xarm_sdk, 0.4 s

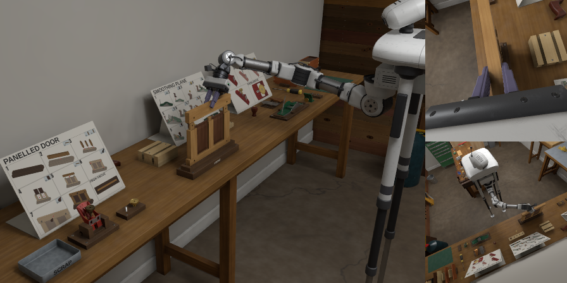R 854 354 277, 0 65 -76, 100 0 0, 22. Base. Camera -194 1904 931, 51 -76 -41, -83 -55 0
arm.set_servo_cartesian([854.4, 354.0, 277.3, -179.9, -40.4, 89.8])
arm.set_gripper_position(169)
base.move(0.0, 0.0, 0.0)

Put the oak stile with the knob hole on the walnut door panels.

arm.set_servo_cartesian([855.8, 354.3, 274.9, -180.0, -40.5, 89.7])
arm.set_gripper_position(0)
base.move(0.1, 0.0, 0.0)
